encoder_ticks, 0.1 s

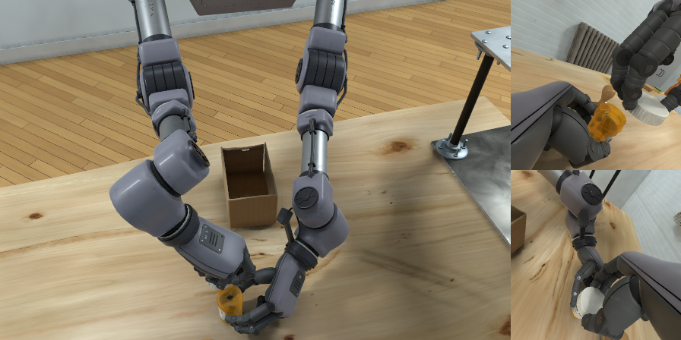R joints 61 -3 50 29 -99 -63, 678 -154 118, -3 -8 -100, 28 96 -8, 39, tips 14 21 124, 23 75 125, 5 75 125, -12 43 56, -28 40 51. L joints 53 -19 28 53 -39 -2, 700 -137 32, -7 -88 -47, -100 8 -1, 34, tips 15 -23 124, 23 -72 125, 5 -72 125, -12 -42 56, -28 -40 51. Torso joints 362. Base. Camera 1100 -171 793, -68 13 -72, 19 98 0
2745,2009,2618,2378,922,1331,39,14,21,124,23,75,125,5,75,125,-12,43,56,-28,40,51,2653,1837,2368,2655,1601,2025,34,15,-23,124,23,-72,125,5,-72,125,-12,-42,56,-28,-40,51,362,0,0,2048

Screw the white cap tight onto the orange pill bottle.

2806,1998,2491,2373,982,1289,24,19,62,108,21,52,119,5,54,118,-12,43,56,-27,40,51,2645,1837,2377,2647,1597,2032,19,20,-64,107,21,-50,119,5,-51,117,-12,-42,56,-27,-40,51,361,0,0,2048
